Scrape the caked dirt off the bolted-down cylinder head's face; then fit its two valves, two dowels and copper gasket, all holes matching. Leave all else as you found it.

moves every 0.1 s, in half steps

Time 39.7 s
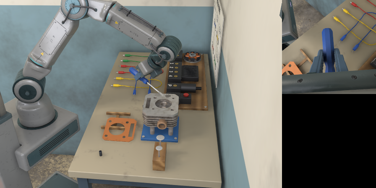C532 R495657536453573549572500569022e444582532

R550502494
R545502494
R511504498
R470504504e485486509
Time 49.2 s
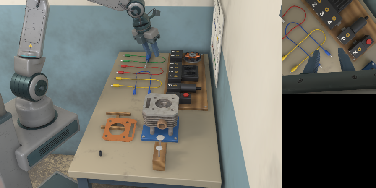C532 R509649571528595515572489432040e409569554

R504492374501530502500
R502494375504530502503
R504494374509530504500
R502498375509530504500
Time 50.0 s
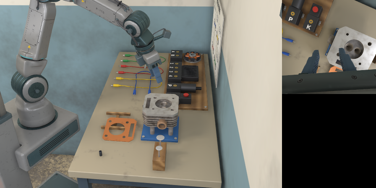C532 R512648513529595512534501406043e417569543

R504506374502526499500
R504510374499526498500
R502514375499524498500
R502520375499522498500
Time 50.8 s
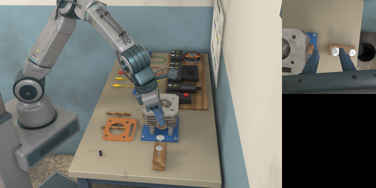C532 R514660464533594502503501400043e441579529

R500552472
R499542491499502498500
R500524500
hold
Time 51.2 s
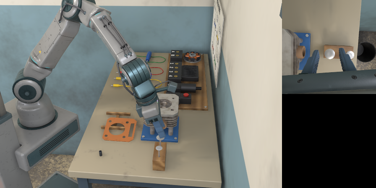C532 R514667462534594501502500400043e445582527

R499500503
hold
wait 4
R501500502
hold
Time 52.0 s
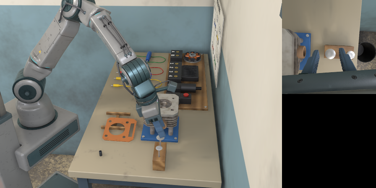C532 R514667462534594501502500400043e444582527

hold
hold
R499512498
R498524497e514510501
R498530497
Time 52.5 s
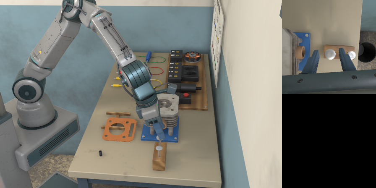C532 R514670462534594501501500400043e446583527

R499526498500500500492
R499514498
R500506500
R500502500
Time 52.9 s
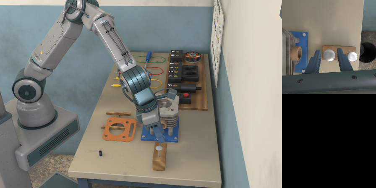C532 R514673461534594501501500400035e447584527

hold
R500500500500500500465
hold
hold
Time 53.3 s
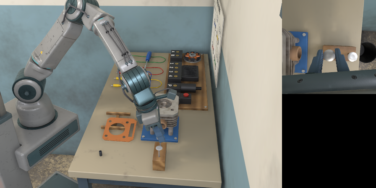C532 R514673461534594501501500400025e447584527

hold
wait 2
R500482500
R500460500
R500440500
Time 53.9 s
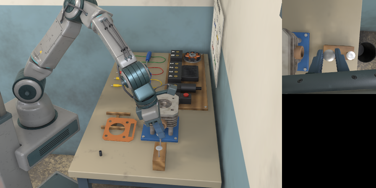C532 R514668461534594501501500400025e446583528

R500430500
R501424506500498500500
R502418515498494501500
R505416539496488500500
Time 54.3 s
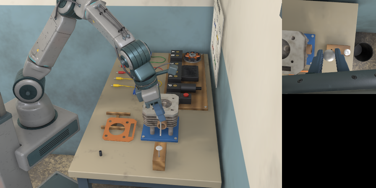C532 R514651464533594501504499400025e441579529

R507418563492484502500
R512428586492482502500
R515444600497480502500
R514466610504478500500
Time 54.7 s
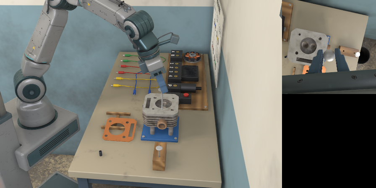C532 R517637483532595502519495402025e431574537

R515486612509478499500
R512506595509482499500
R511522573506488499500
R506530541
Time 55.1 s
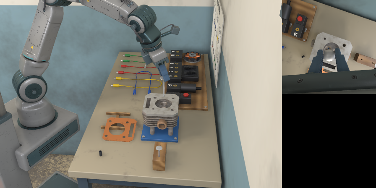C532 R519639502533594510530500405025e425572540

R502528515500498500500
R499518503500498500500
hold
hold
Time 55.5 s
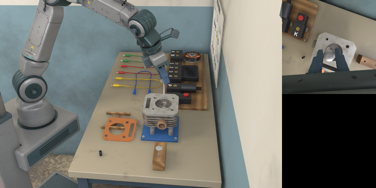C532 R519642502532594511531500405025e426572541

hold
R499508498
R499516498
R499526498
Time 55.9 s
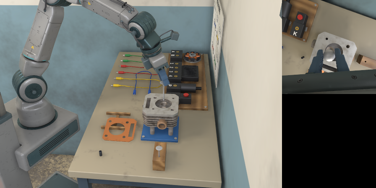C532 R519645502532594511531500405025e426572541

R502532499
R500534500
R500534500
R500534500
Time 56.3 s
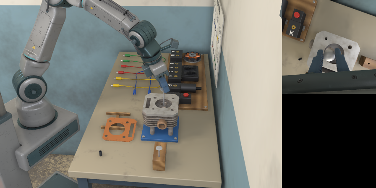C532 R519652502532594511531500405025e428573541

R500536500
R500536500
R500534500
R497530499
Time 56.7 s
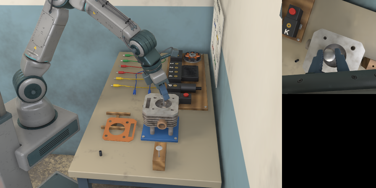C532 R519660502532594511531500405025e431575542

R500526500
R500518500
R500508500
hold
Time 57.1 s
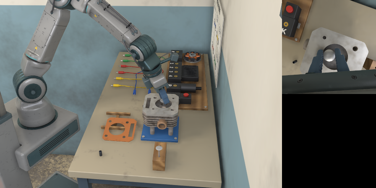C532 R519663502532594511531500405025e432575542

hold
hold
R500500500500500500511
hold
hold
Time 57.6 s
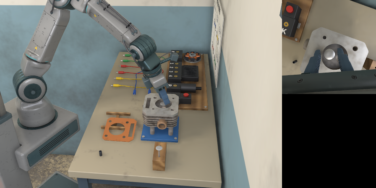C532 R519663502532594511531500405036e432575542

hold
R500496500
R500482500
R500466496500502500500
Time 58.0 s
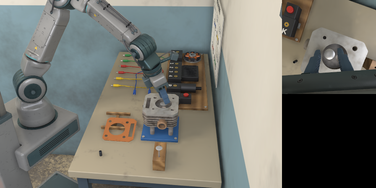C532 R519661502532594511531500405036e431575542

R496458474498506501500
R492460447497510502500
R488468409492516502500
R484478384488524500500
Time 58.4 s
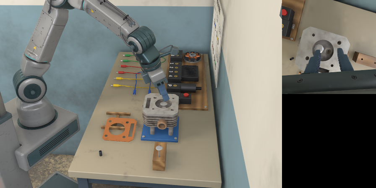C532 R517653491532595505523497403036e431575539

R483494373493528500500
R483506373500528500500
R484524375506526499500
R485536385510524497500
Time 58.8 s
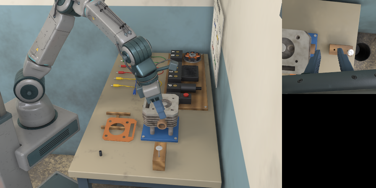C532 R514654464533595498503497400036e440579531

R488544409507518496500
R490548436503512498500
R495546468
R498538489
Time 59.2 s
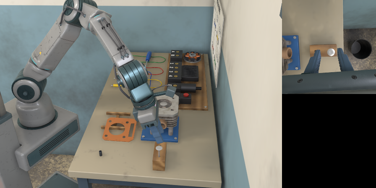C532 R512664449534594498493501400036e447585521

R500522500
hold
hold
hold
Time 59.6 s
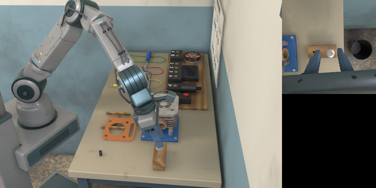C532 R512667449534594498494500400036e448585521

R500512500e508508505
R501524497
R501528497
R498524497500502500493
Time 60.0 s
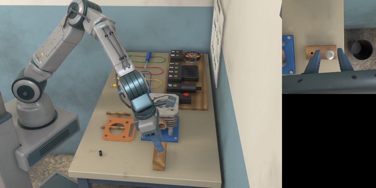C532 R512672448534594498493500400034e450587521

R499514498
R500506500
hold
R501500502
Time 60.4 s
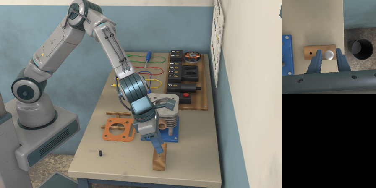C532 R512673448534594498493500400029e451588520

R501500502500500500471
hold
R500500500
hold
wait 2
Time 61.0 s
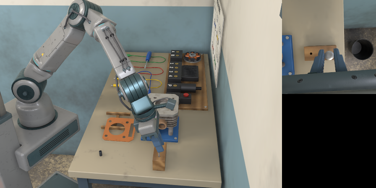C532 R513673448534594498493500400020e451588521

R500480500
R500458500
R500436500
R498426501500498500500
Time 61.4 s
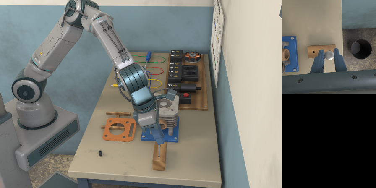C532 R513663448534594498493500400020e448586521

R501420509500496500500
R502420522498494501500
R507426551494488501500
R510432580492482502500
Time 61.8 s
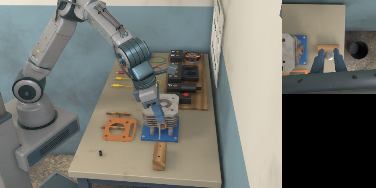C532 R513647456533594497500497400020e442580525

R512446602492480502500
R515458612497478502500
R518472620504476500500
R516482621511476498500
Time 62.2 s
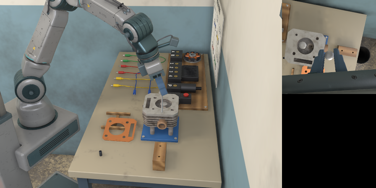C532 R516639481533594502517497401020e431574535

R512496602509480499500
R510508575506488499500
R507520543504494500500
R503524517
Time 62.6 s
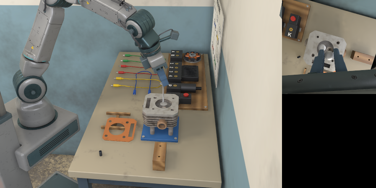C532 R518641495533594509525501403020e427572539

R502518503500498500500
R500506500
hold
hold
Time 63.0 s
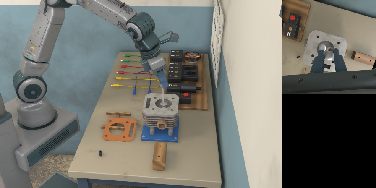C532 R518642495533594509525500403020e427573539

R500508500
R500516500
R499526498
R499532498
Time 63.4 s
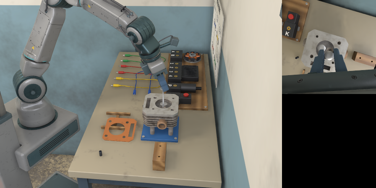C532 R518646495533594509525500403020e428573539

R500536500
R501536502
R500536500
R498534501
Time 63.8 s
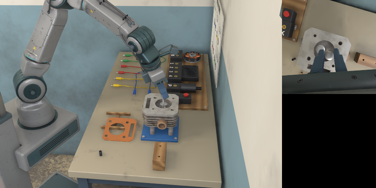C532 R518654495533594509525500403020e430574539

R498534501
R500534500
R499532498
R499526498
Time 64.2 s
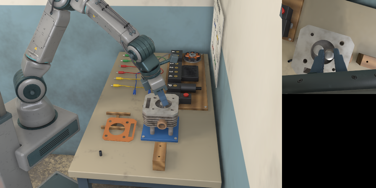C532 R518661495533594509525500403020e432575539

R500516500
R500508500
hold
hold
R500500500500500500511
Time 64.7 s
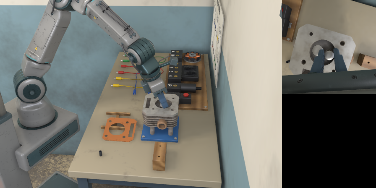C532 R518663495533594509525500403020e433576539

hold
hold
hold
R500496500
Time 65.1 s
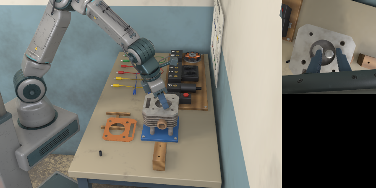C532 R518663495533594509525500403031e433576539

R500484500
R497470499
R485466495500504500500
R469468483498506501500
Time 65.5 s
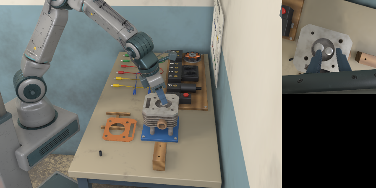C532 R516657494533594508523500403031e431574539

R444478468495512503500e461480500
R420490455491516505500e449476500
R405502447490520506500
R401514443487524505500
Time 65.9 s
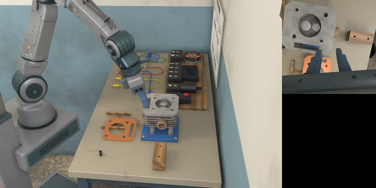C532 R498656483531595498511494401031e420569538

R402524444491526505500
R404532448499526503500
R407540449506526499500
R410546454510524497500
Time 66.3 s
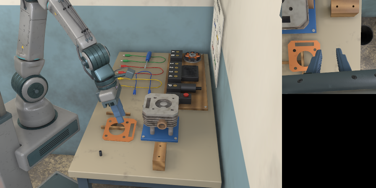C532 R481662473529595493494494400031e409566534

R413552456510522497500
R422558458508518498500
R441560468504514500500
R462556479501510502500
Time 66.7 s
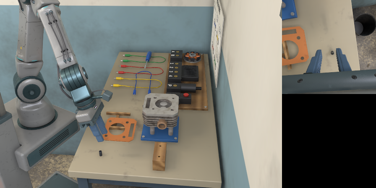C532 R463676464530595494479501402031e409565527

R480546491
R492536495
R499520498
hold
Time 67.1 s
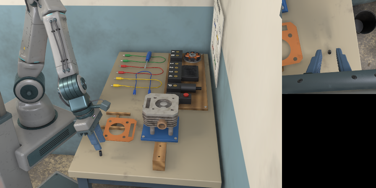C532 R462682463529595494478500402031e416567526

hold
hold
R500518500
R500536500
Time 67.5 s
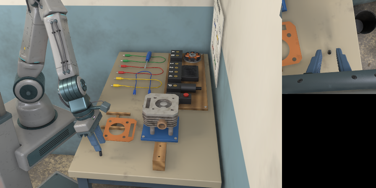C532 R462685463529595494478500402031e417568525

R503540501
R502532499500500500487
R500520500
R500510500
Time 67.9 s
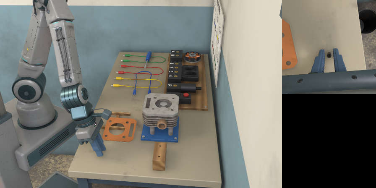C532 R462691463529595494478500402018e424570523

hold
hold
R500500500500500500482
hold
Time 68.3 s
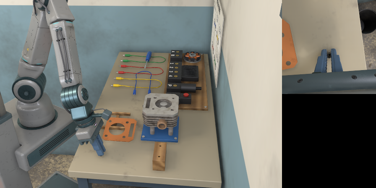C532 R462691463529595494478500402008e424570523

hold
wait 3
R500480500
R501460502
R510446506500498500500
